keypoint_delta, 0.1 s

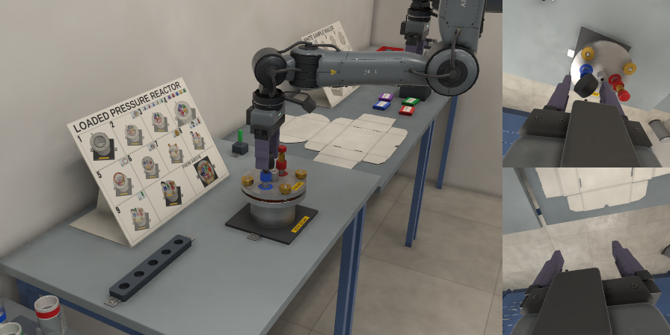R 481 411 1593, 0 100 0, 47 0 88, 94. L 41 511 1121, 0 100 0, 35 0 94, 56. Base. Camera 1510, 0 43 90, 100 -1 0

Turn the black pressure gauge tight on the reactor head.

R500500500 L500500500464500505535500496
